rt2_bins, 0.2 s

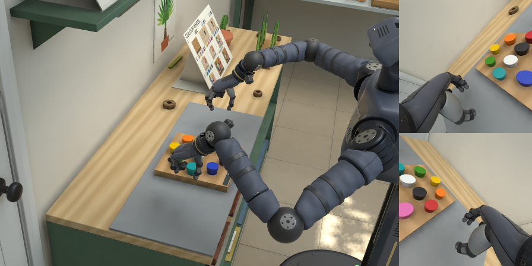R 593 -174 130, -1 0 -100, 97 25 -1, 50, tips 15 14 124, 23 79 125, 6 79 125, -10 40 66, -21 39 60. L 595 258 131, -1 0 -100, -96 27 1, 50, tips 15 -14 124, 24 -80 126, 6 -79 125, -10 -40 66, -22 -39 60. Base. Camera 277 1460 1111, 19 -81 -55, -96 -27 7

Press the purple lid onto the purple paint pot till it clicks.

1 128 128 128 128 128 128 122 128 128 128 128 128 128 128 128 128 128 128 128 128 128 128 128 128 128 128 128 128 121 128 128 128 128 128 128 128 128 128 128 128 128 128 128 128 128 128 128
